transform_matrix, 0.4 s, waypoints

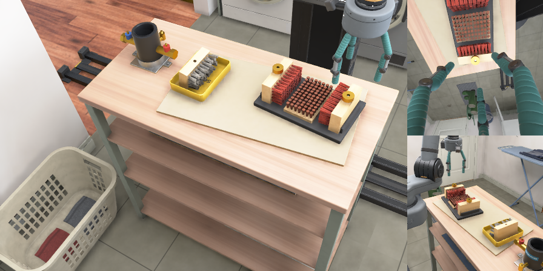R 453 233 200, 1 0 -100, -87 -49 -1, 100. Base. Camera 1274 371 961, -49 -38 -78, -50 86 -10
matrix: 0.488 -0.873 0.006 0.453 -0.873 -0.488 0.001 0.233 0.003 -0.006 -1.000 0.200; gripper: 0.100
base: 0.000 0.000 0.000

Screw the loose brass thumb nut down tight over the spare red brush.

matrix: 0.487 -0.873 0.002 0.453 -0.873 -0.487 -0.003 0.233 0.004 -0.001 -1.000 0.205
